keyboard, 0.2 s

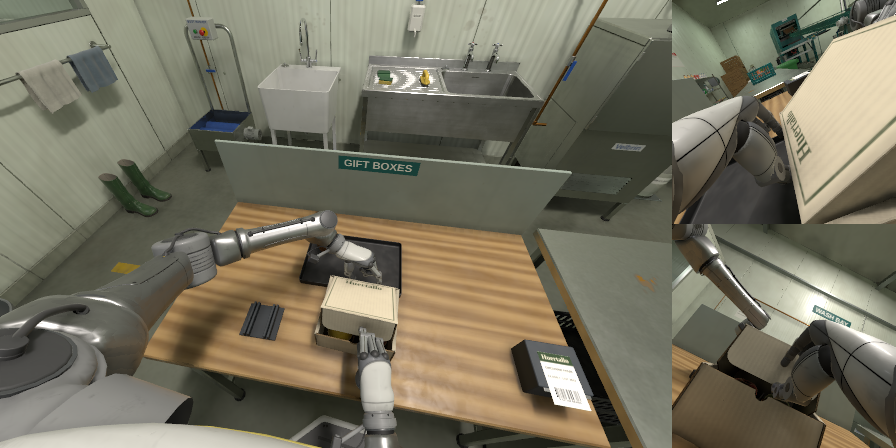R 60 650 222, -9 49 87, 7 -87 49, 17, tips 15 27 134, 16 74 135, 7 47 80, -11 43 71. L 95 708 409, 27 91 -31, -93 34 16, 31, tips 13 -19 134, 16 -85 135, 7 -47 79, -11 -44 70. Camera 779, 0 73 68, 100 0 0

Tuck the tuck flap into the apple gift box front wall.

R> f2 w1 k4 j1 x2 L> z2
